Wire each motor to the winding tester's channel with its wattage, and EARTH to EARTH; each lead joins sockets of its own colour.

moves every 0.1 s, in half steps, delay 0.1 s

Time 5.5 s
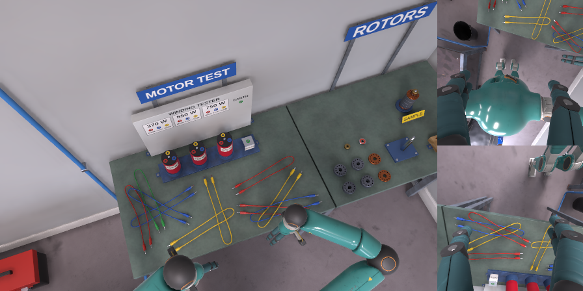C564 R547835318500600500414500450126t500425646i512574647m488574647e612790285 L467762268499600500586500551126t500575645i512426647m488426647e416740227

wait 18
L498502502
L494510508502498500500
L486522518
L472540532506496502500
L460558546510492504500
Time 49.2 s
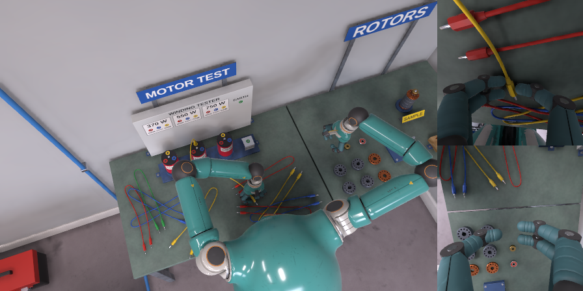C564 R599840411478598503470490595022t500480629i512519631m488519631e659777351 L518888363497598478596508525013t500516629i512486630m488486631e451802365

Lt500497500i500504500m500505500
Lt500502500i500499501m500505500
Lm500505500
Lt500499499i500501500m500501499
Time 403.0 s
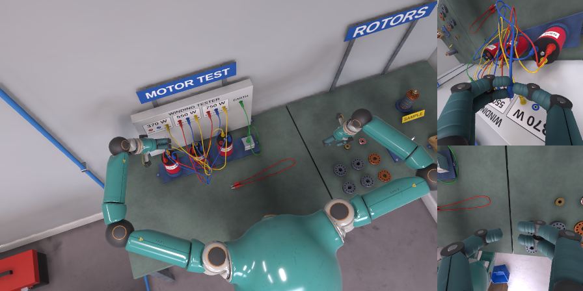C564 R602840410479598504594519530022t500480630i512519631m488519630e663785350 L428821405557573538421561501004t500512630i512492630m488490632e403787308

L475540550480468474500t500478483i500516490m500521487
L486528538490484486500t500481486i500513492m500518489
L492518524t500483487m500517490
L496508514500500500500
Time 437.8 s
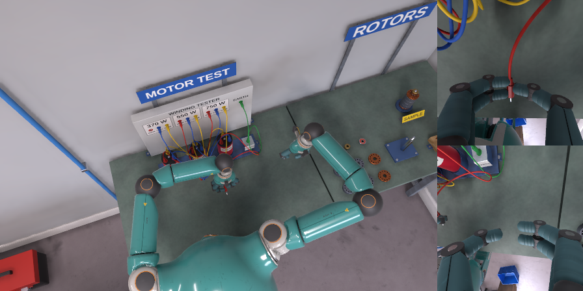C564 R558840397478597503593520530022t500480630i512519631m488519630e606784329 L486865371499600492596504527004t500512630i512492629m488490631e416800351

L452438514508420486500
L452440514506420484500
L450444513502420482500
L450446515498420480500
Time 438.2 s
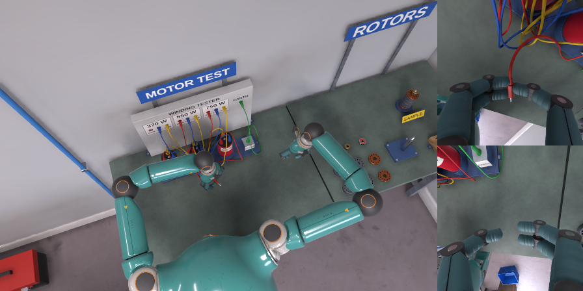C564 R558840397478597503593520530022t500480630i512519631m488519630e606784329 L475851374512599502564491576004t500512630i512492629m488490631e398791346

L450448517496422476500e430474463
L448450517496422476500
L446456519492422474500
L444456521490424472500
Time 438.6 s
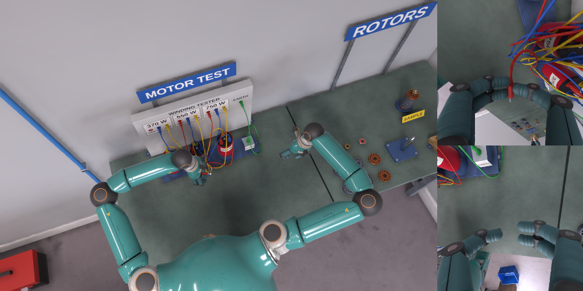C564 R558840397478598503593520530022t500480630i512519631m488519630e606784329 L464840378524596512508486599004t500512630i512492629m488490631e383786338

L442462523486426470500
L440464525484426468500
L438470529482426466500
L436474531482428464500t500482488i500513493
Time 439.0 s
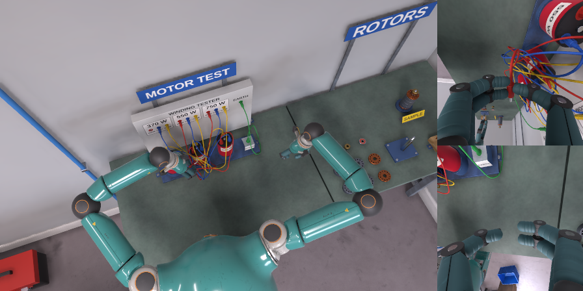C564 R558840397478598503593520530022t500480630i512519631m488519630e606784329 L452831383537591521452500588004t500512630i512492629m488490631e369785328

L434480535478432462500t500483488i500512493e454508454
L432484537476434462500e460510458
L430488539474436462500m500516491e464512460
L428490541474436460500t500481486i500514491m500518489
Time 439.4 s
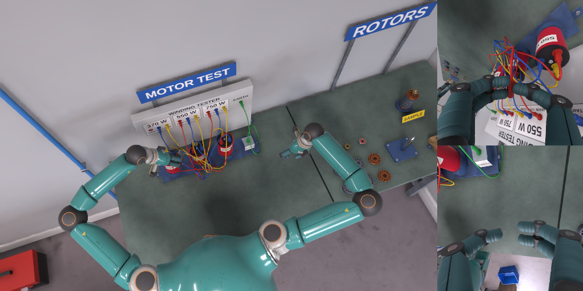C564 R558840397478598503593520530022t500480630i512519631m488519630e606784329 L438826391548582530419530550004t500512630i512492630m488490631e360787318

L426496547472440458500t500482487i500513492m500517490
L427500551472446458500t500481486i500514492m500518489
L437508555476456466500
L451516554484470476500t500483488i500512493m500516491
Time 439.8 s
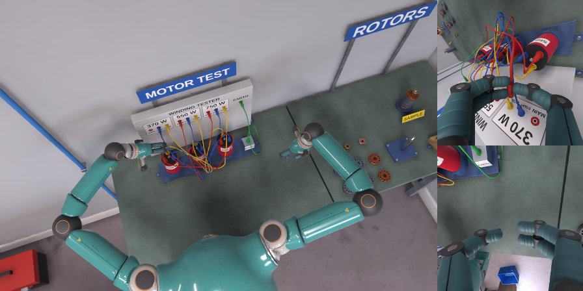C564 R558840397478598503593520530022t500480630i512519631m488519630e606784329 L421825403558572538423564498004t500512630i512492630m488490631e354793313

L472516542492484488500
L486512526
L496508514500500500500
L498506508
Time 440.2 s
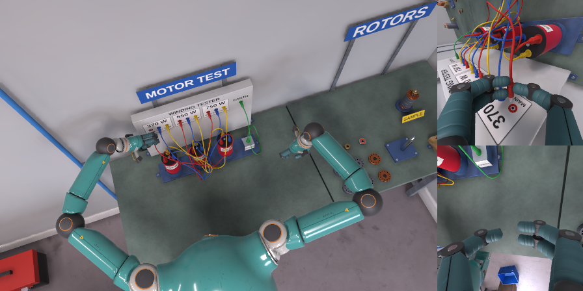C564 R558840397478598503593520530022t500480630i512519631m488519630e606784329 L415828411560569541429570486004t500512630i512492630m488491632e356795316

L498502504
hold
L500500500
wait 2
L498498508496500500500
